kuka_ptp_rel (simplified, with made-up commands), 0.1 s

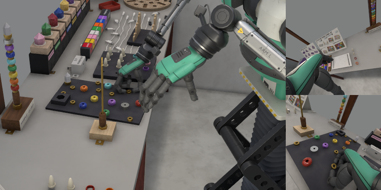R joints 34 87 -75 110 32 -10 74, 390 -339 804, 3 34 -94, 100 -6 1, 11, tips 17 28 105, 18 65 107, 6 44 72, -10 40 64, -21 39 58. L joints 88 74 -58 127 76 -89 49, 432 250 1174, 0 0 -100, -100 0 0, 96, tips 15 12 123, 21 -106 124, 4 -106 125, -13 -107 122, -28 -104 102. Torso joints 311. Base. Camera 712 1075 1751, -21 -81 -55, -97 23 4

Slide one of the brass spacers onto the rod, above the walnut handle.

R: GRIP(11.3)
R: SET_thumb({thumb_x 0.2, thumb_y 2.3, thumb_z -0.1})
R: SET_index({index_x 0.4, index_y -3.9, index_z 0.3})
